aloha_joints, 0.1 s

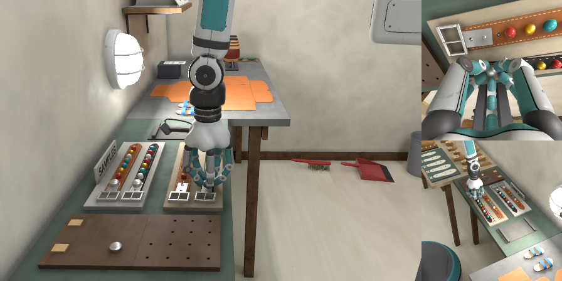R joints -21 62 109 0 8 150, 463 156 27, 0 0 -100, -63 -78 0, 23, tips 0 -20 146, 18 -6 146, 11 15 146, -11 15 146, -18 -6 146. Torso joints 867. Base. Camera 134 798 437, 41 -82 -40, -90 -44 -1
[-0.368, 1.086, 1.905, -0.004, 0.144, 2.624, 0.14, 0.000, -0.020, 0.146, 0.018, -0.006, 0.146, 0.011, 0.015, 0.146, -0.011, 0.015, 0.146, -0.018, -0.006, 0.146, 0.867, 0.000, 0.000, 0.000]

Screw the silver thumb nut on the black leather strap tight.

[-0.366, 1.090, 1.901, 0.002, 0.146, 2.163, 0.18, 0.000, -0.023, 0.147, 0.021, -0.008, 0.147, 0.013, 0.017, 0.147, -0.013, 0.017, 0.147, -0.022, -0.007, 0.147, 0.867, 0.000, 0.000, 0.000]
